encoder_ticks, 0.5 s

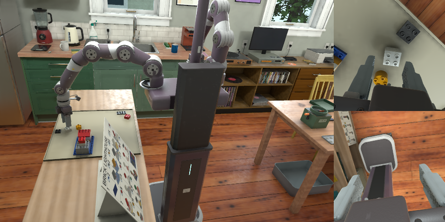R joints -4 -8 28 126 0 34 4, 304 -171 303, 0 0 -100, 0 -100 0, 94. L joints 79 64 17 66 -1 33 36, 152 665 68, 0 1 -100, 91 41 0, 47. Torso joints 874. Base. Camera -1124 496 866, 82 -28 -50, -28 -96 8
2007,1952,2370,3482,2049,2436,2088,94,2948,2771,2241,2801,2042,2423,2454,47,874,0,0,2048

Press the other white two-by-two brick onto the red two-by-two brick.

2007,1953,2370,3482,2049,2436,2089,94,2938,2793,2240,2784,2046,2417,2466,47,874,0,0,2048
